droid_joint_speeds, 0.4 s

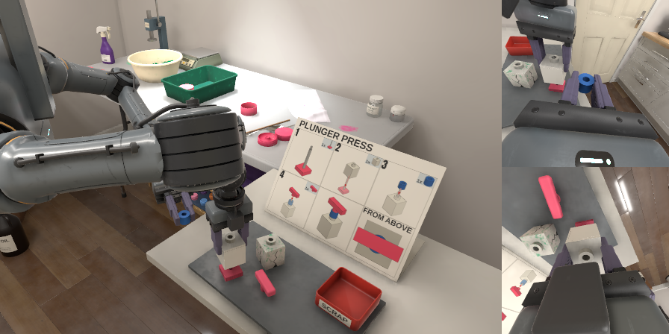R joints 108 33 -122 114 -64 5 -108, 433 -172 109, 0 0 -100, -100 -8 0, 53. L joints 59 44 -97 122 -5 0 -126, 345 -88 151, 7 -96 -26, -100 -7 0, 26. Torso joints 536. Base. Camera 246 -804 741, 30 79 -54, 94 -35 0

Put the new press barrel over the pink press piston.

[-0.13, -0.03, -0.04, -0.06, 0.07, -0.11, -0.03, 0.54, 0.00, 0.00, 0.00, 0.00, 0.00, 0.00, 0.00, 1.00, -0.001, 0.000, 0.000, 0.000]
